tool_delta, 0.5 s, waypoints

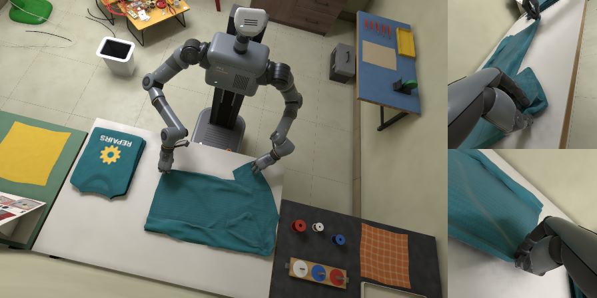R -128 1290 398, -1 100 -7, -21 -7 -97, 0, tips 15 40 124, 24 50 124, 6 51 126, -13 48 121. L 350 1304 439, -12 99 -9, 84 15 53, 15, tips 17 -29 124, 25 -58 125, 6 -61 125, -14 -60 121. Base. Camera 1324, 12 92 38, 99 -13 0

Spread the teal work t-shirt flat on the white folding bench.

R499500500499501500500t509542476i498477488m500484491r499501500 L500496503499500499485t500490500i499510500m500512500r500510500 B500500500
